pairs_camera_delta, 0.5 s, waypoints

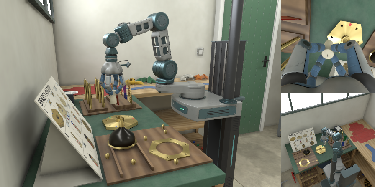R -148 -12 1054, 0 96 28, -22 27 -94, 28, tips 0 -24 155, 23 0 155, 0 22 155, -23 0 155. Base. Camera 394, -1 -97 -24

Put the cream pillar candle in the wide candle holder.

position x=+40 y=+57 z=-60 rotation rx=+0.9 ry=-1.2 rz=+1.2 grip=-15 thumb thumb_x=+0 thumb_y=+14 thumb_z=-6 index index_x=-25 index_y=+0 index_z=-13 middle middle_x=+0 middle_y=-24 middle_z=-14 ring ring_x=+25 ring_y=+0 ring_z=-14
